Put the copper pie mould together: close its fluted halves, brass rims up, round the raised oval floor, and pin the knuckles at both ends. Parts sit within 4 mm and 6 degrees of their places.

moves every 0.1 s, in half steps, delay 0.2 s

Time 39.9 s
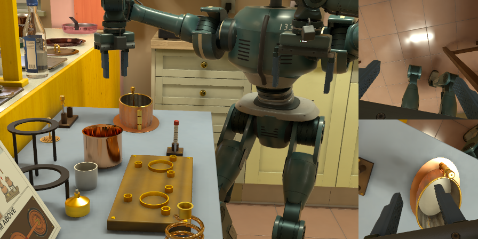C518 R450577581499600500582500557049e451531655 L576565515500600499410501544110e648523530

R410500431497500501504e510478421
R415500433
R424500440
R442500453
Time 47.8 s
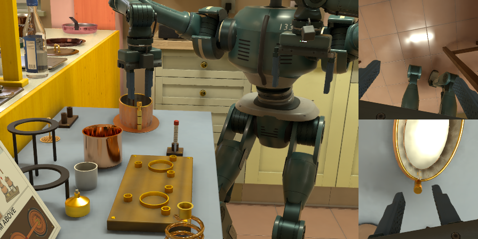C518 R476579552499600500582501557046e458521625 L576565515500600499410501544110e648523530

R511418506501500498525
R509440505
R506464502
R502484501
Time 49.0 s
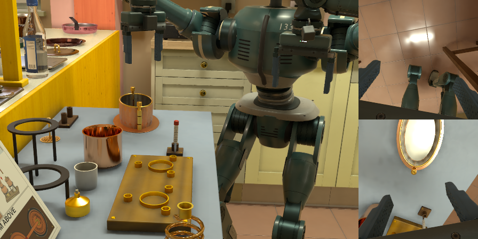C518 R478560553500600500582500557080e462513626 L576565515500600499410501544110e648523530

hold
hold
hold
hold
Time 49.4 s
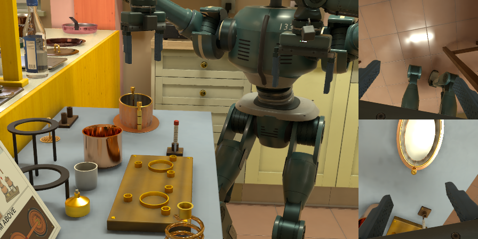C518 R478560553500600500582500557080e462513626 L576565515500600499410501544110e648523530

done
